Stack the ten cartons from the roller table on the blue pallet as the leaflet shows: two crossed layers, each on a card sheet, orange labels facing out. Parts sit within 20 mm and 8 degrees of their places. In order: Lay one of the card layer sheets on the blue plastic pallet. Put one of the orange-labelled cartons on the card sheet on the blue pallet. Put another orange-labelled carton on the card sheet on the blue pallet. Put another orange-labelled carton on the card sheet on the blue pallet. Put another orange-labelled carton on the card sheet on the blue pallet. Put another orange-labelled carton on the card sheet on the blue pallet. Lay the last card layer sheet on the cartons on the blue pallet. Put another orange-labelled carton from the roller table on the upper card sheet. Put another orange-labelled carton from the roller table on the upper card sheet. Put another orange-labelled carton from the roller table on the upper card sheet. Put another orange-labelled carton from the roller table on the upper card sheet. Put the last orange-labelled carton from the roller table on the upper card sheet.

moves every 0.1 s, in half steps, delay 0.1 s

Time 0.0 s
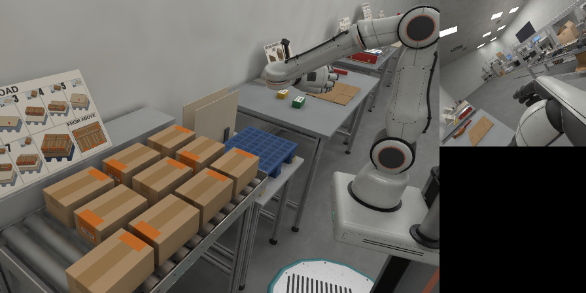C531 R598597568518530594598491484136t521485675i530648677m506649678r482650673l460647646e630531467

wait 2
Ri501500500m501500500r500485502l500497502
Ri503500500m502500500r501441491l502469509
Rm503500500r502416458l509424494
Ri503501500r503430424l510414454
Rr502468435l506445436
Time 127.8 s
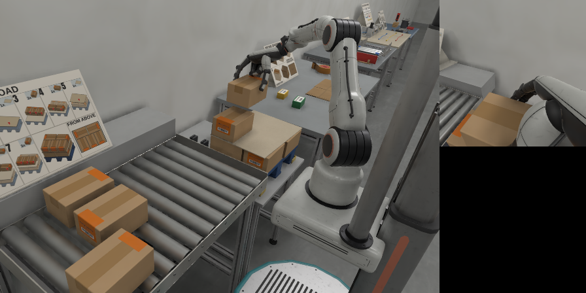C531 R546629611472587460418499557111t522501677i533634678m508634678r486561579l469559572e601553519

R542508564
R538514559
R534520552
R525524538
R516522524502500499500
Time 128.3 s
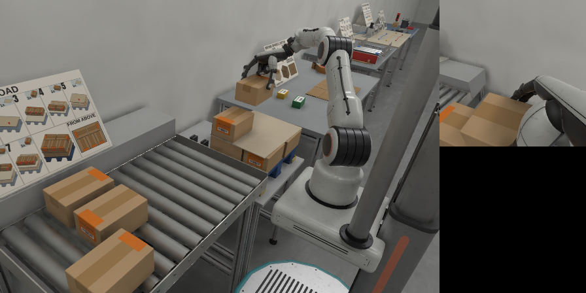C531 R556634626472587460418499557111t521501677i533634678m508634678r486561579l469559572e604569533

R509512510
hold
hold
hold
hold
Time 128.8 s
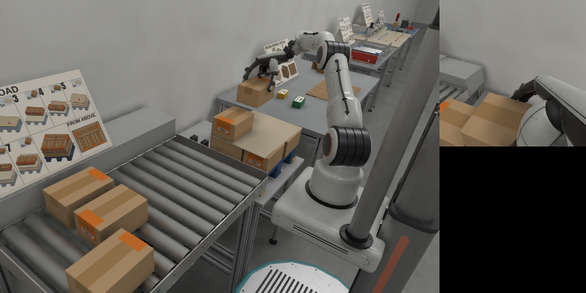C531 R557637628472588461418499557111t521501677i533634678m508634678r486561579l469559572e605571534

hold
hold
R501494496
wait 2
R499496496
hold
R501502496
R503516495
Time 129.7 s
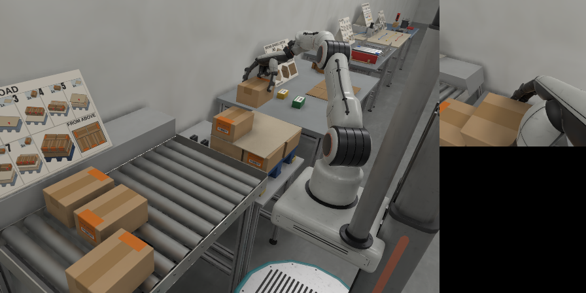C531 R557637627472588461418499557111t521501677i533634678m508634678r486561579l469559572e605570534

R500534494499502503500
R501554496t501533500
R501566497500500500500
R501570497
R499562498
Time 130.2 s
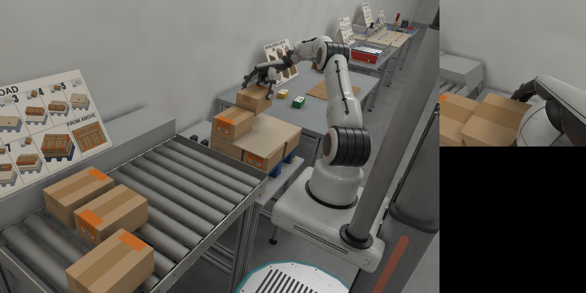C531 R557651627471587460418499557111t520501677i533634678m508634678r486561579l469559572e605574536

R501552497
R501538497
R501526497
R501514497
hold
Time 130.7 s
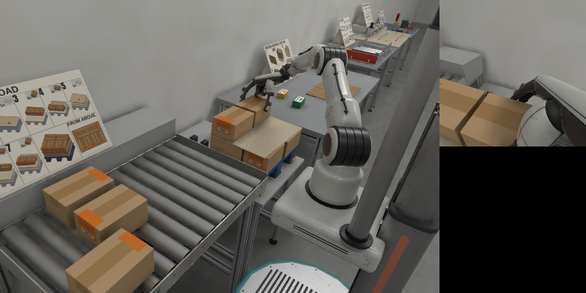C531 R557663627471587460418499557112t520501677i533634678m508634678r486561579l469559572e605577538

R501500497
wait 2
R499502498t501518501i500491501m500491500
R499500498t500502500i500499500m500499500
Rt500499500i500501500m500501500
R501494496t499499500i500502500m500502500
R501478496t499499500i500502500m500502500
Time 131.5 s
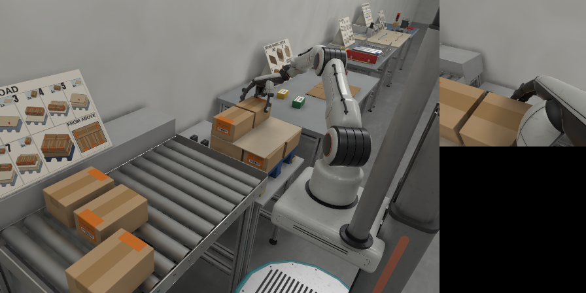C531 R557663627471587461418499557117t521498677i534636678m509636678r486561579l469559572e605577538

R500458494t500499500i500502500m500502500
R495436485502496499500t501492500i500507500m500507500r500498503l500499502
R486426469504490499500t501491500i499504501m500508500r500497509l501497508
R473434441506482498500i500505500m500506500r500499507l500499506
R461450416509476495500r500499504l500499503
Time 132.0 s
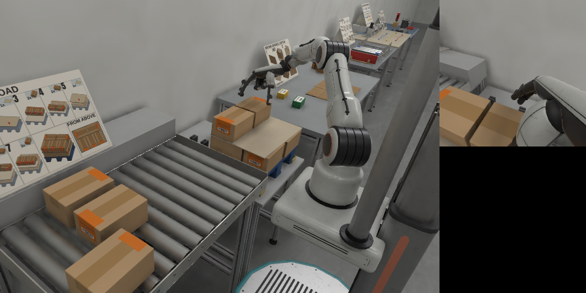C531 R554648620475589462414498551134t521488676i533643678m509645678r486558586l469557578e603567531

R454462401511472494500r500500503l501498504
R453466398513470496500l502498505
R454472397516470497500r500500503l501498504
R454476397520470498500r500500503l500500503
R455478399522470497500r500500503
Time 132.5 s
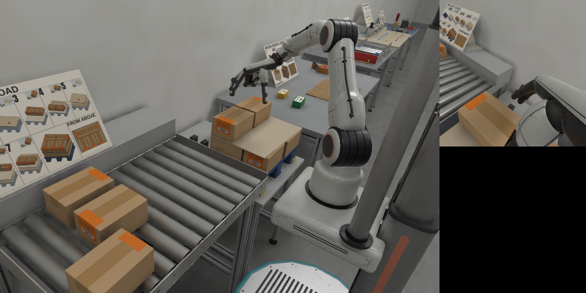C531 R542641594488595471404495526135t521488676i534645678m509645678r486558591l470555583e597547512

R456480401521470500500r500500503
R459482404521470502500r500499502
R462484407524470503500
R465486410525470505500
R465486410523470505500
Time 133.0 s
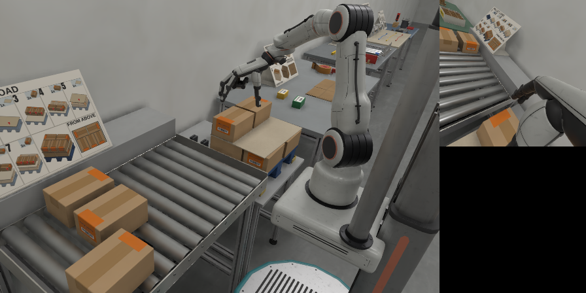C531 R531636570492599492400492497135t521488676i534645678m509645678r486557594l469555584e596535489

R466488412521470508500
R465490417521470508500
R467492416521470508500
R466490414520470510500
R467492416518468511500
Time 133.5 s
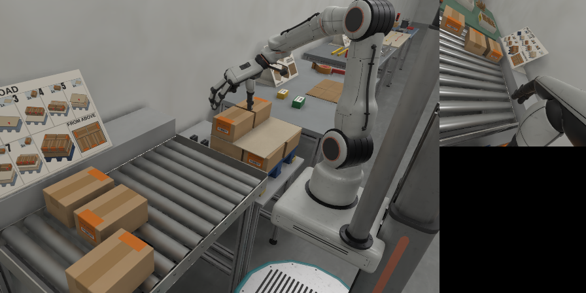C531 R521634548485598511406489467135t521488676i534645678m509645678r486557594l469555584e600530470

R467492416516468510500
R467494416516468510500
R466494414514466510500
R466494414511464509500
R463494411509462508500
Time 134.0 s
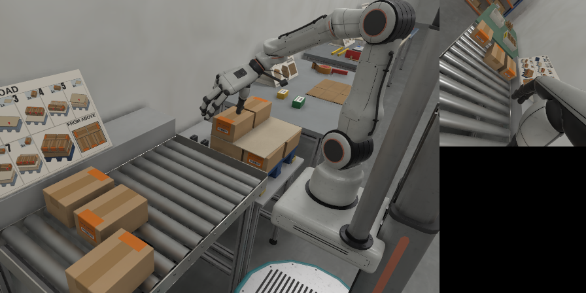C531 R511632525472594520422490438135t521488676i534645678m509645678r486557594l469555584e605530459

R463496411508462506500
R461496412506462504500
R461496412503462503500
R459496410503462501500
R459496410502460499500
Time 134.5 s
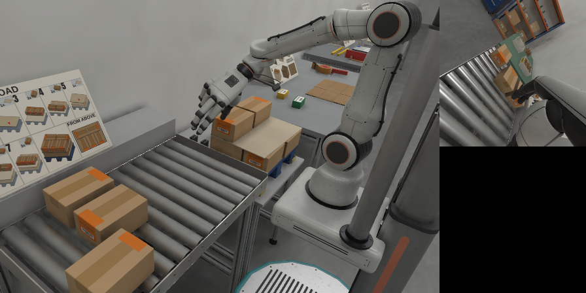C531 R500631501464592516448495415135t521488676i534645678m509645678r486557594l469555584e607530457

R457496411501460497500
R457498411501462496500
R456498409500462494500
R456498409500462494500
R456500409500462494500
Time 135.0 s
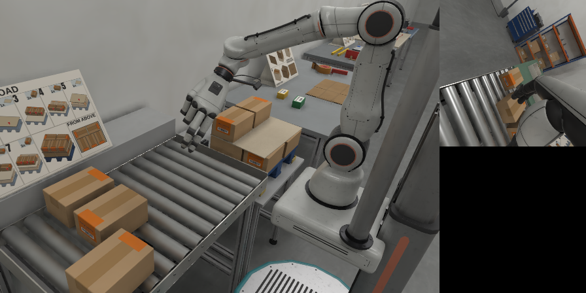C531 R488630476465593507482500402135t521488676i534645678m509645678r486557594l469555584e599530462

R456502407500462494500
R456504407500462494500
R453504406501462496500
R452504404499462496500
R454506401499462498500
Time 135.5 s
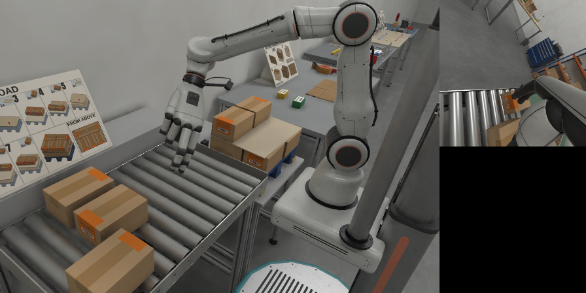C531 R476632449470595497518503402135t521488676i534645678m509645678r486557594l469555584e581533464

R454510401499462498500
R454512401498462501500
R454514403496462501500
R454516403494464502500
R454520403493466504500
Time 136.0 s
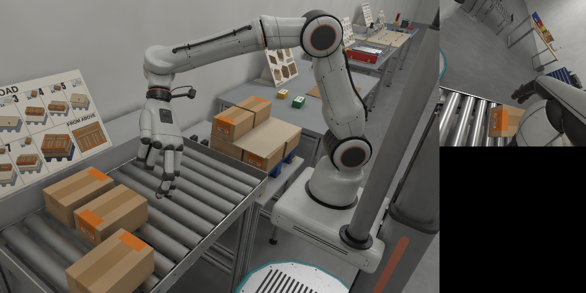C531 R464636422474596487551502414135t521488676i534645678m509645678r486557594l469555584e559542458

R455526405492466507500
R457530407492466507500
R459534410493468504500
R461538416493472504500
R465548425492474507500
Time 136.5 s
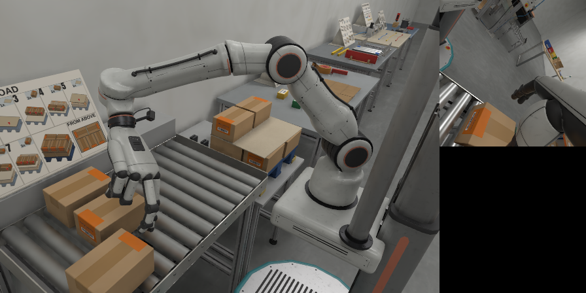C531 R452645396477593473575500434135t521488676i534645678m509645678r486557594l469555584e539560448

R472552438492478507500
R480546458493484504500
R488536476495490504500
R496520489497494503500
hold
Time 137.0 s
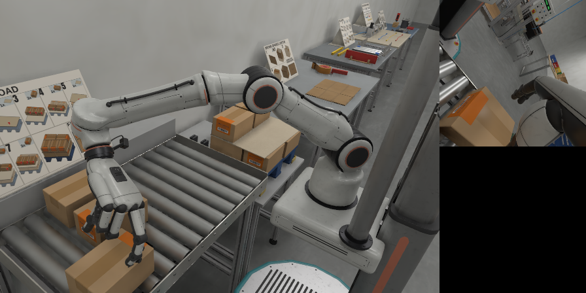C531 R447656385479591465584499446135t521488676i534645678m509645678r486557594l469555584e530574443

hold
hold
hold
hold
R503498503
R504498505
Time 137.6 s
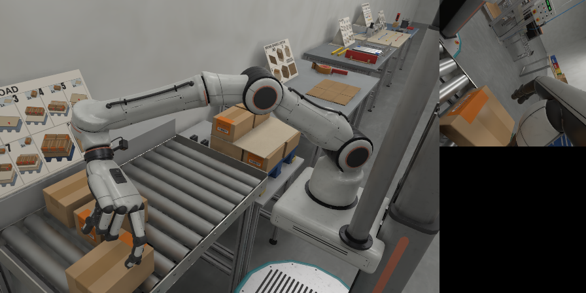C531 R447656385478591465584500446135t521488676i534645678m509645678r486557594l469555584e530574443

R504498505
hold
hold
R506516504
R506536506501500502500
R504548507
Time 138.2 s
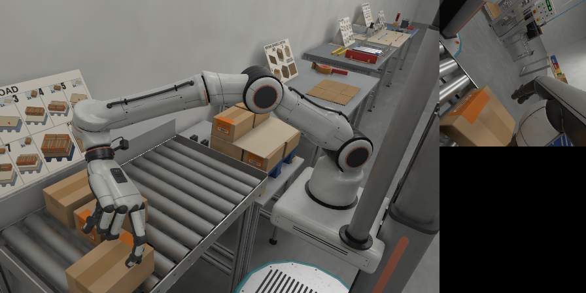C531 R447659386478591465584500446135t521488676i534645678m509645678r486557594l469555584e530574443

R504546505
R503542503
R503534501
R503520501
hold
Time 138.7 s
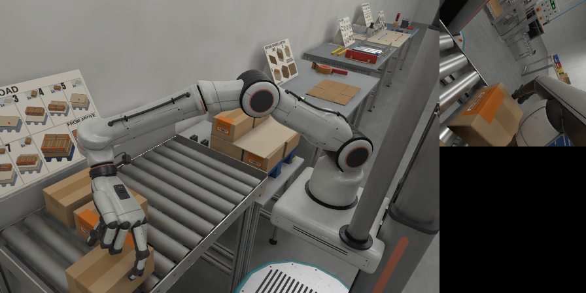C531 R447671387478591466584500446135t521488676i534645678m509645678r486557594l469555584e528577443

hold
hold
R504504501t500503500i500497500m500497500
R504508499t500505500i500495500m500495500
R502508499m500495500
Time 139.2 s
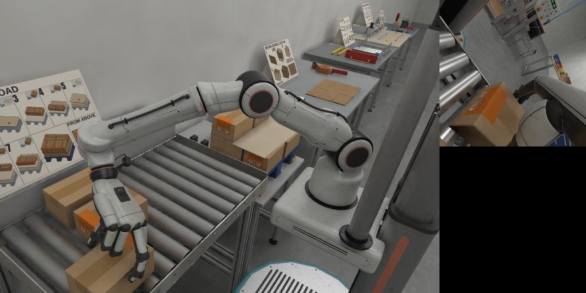C531 R447672387477591466584500446131t521491677i534643678m509644678r486557594l469555584e528577443

R503504501t500505500i500496500m500495500
R503502501t500505500i500495500m500495500
Rt500505500m500495500
Rt500505500i500501500m500495500
Rt500505501i500498501m500497500
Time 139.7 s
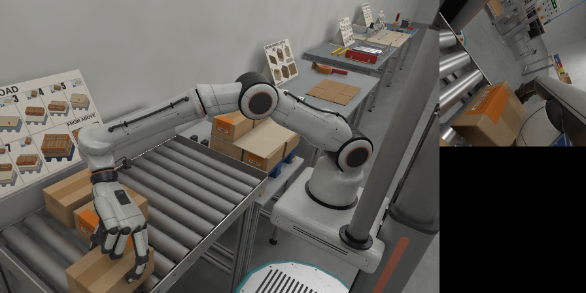C531 R447673387478591466584500446117t522498677i534637678m509636678r486557594l469555584e528577443

Rt500518501i499490501m500492500r500501497l501501497
Rt501530501i499483502m500486500r500500496l501501496
Rt501534500i499482501m500483499r500500496
Rt501535499i499482501m500482499r500500496l501501496
Rr500500496
R503494501r500500496l501501497
R503486501r500501496l500501497
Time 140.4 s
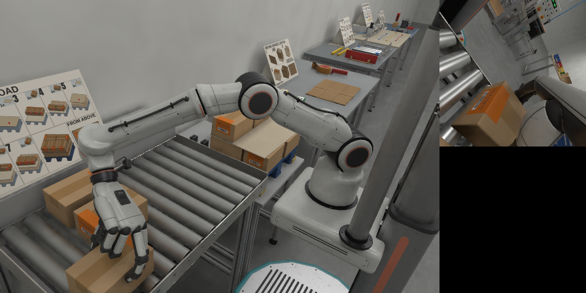C531 R447673387477591466584500446111t522501677i534634678m509634678r486557587l470557578e528577443

R504470501
R504452501500502500500r499501496l500501497
R509428508500504500500
R514416519500506500500r499501497l500501497
R526418536500510500500
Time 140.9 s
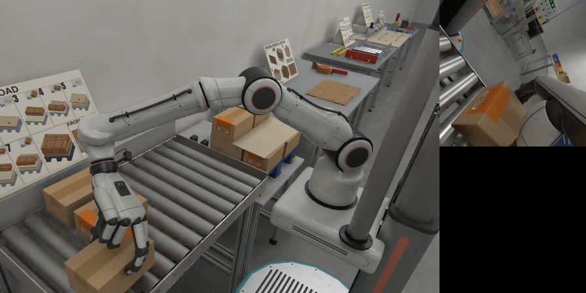C531 R448662388477591466583500444111t522501677i534634678m509634678r486558582l470558574e532569445

R537430551500514500500r500502498
R545438563500516500500
R550446566499516498500
R552454571499516498500
R554456577499518498500
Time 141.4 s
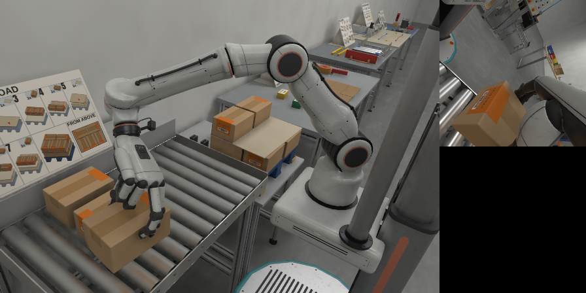C531 R458645403472591470574501433111t522502677i534634678m509634678r486560580l469559572e549549454

R558460582499520498500
R560464584501522497500
R561466585501522497500
R562468587502522499500
R562472587502522499500
